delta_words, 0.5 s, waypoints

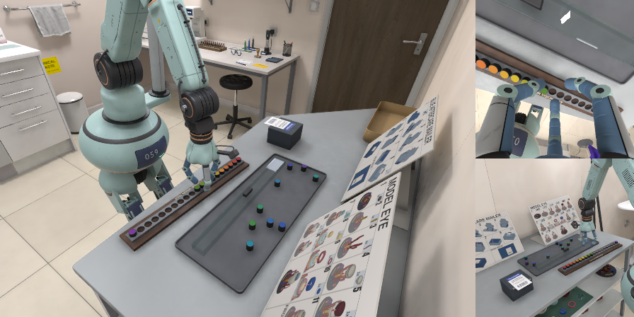R -89 517 602, 0 100 1, -67 0 -74, 37, tips 0 -26 147, 23 13 147, -23 14 146. Base. Camera 604, 1 58 81, 100 -2 0

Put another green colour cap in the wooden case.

R right 26 near 20 ccw 34 open 1t500500500i500500500m500500500 B500500500
